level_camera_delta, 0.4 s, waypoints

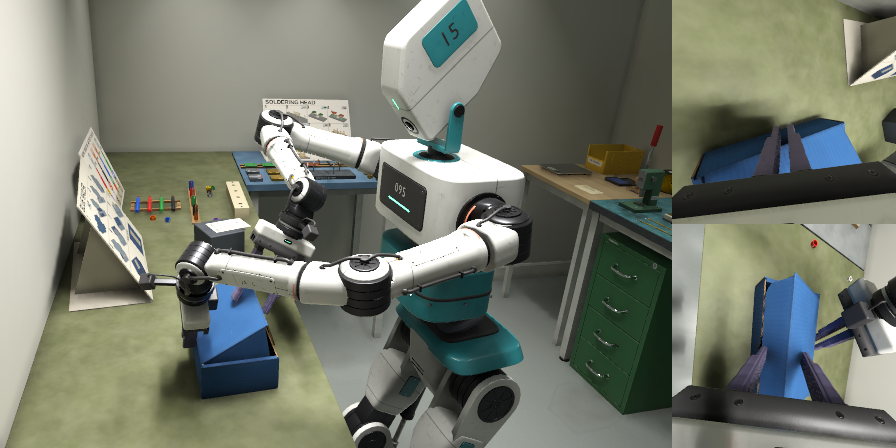R -140 621 1105, -42 87 -27, -85 -48 -22, 63. L -263 683 1047, -19 88 43, -28 -47 84, 13. Base. Camera 1564, 2 36 93, 100 -6 0

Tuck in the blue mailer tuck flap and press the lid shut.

R487516495501500498499 L500500501499500500499
